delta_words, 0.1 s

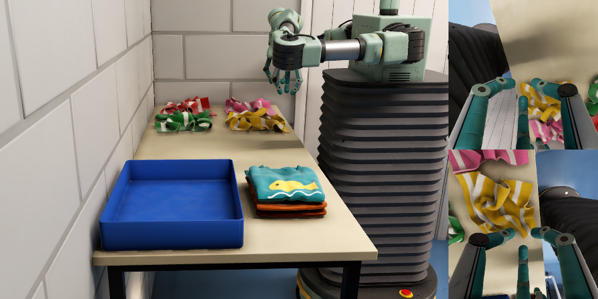R 216 317 1847, 0 100 0, 80 0 -60, 31, tips 0 -24 146, 20 12 146, -20 12 146. L 228 316 1647, 0 100 0, -93 0 -36, 31, tips 0 24 147, 20 -12 146, -20 -12 147. Base. Camera 506, 0 31 95, 100 -1 0

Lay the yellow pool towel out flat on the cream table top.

R right 1 down 2 away 4 open 1t500500500i500500500m500500500 L right 1 down 2 away 6 open 1t500500500i500500500m500500500 B500500500
